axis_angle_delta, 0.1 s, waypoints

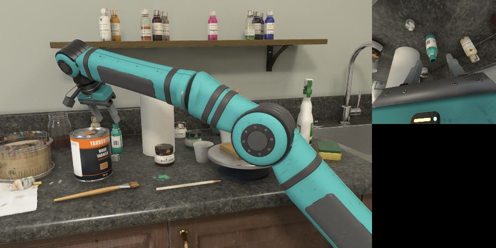R 825 559 126, 35 -36 -87, 72 69 0, 61. Camera -156 655 337, 91 -34 -24, -36 -93 -2

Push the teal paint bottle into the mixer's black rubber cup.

position: 0.0 -0.1 -0.2; rotation: 0.18 0.19 0.97 0.5
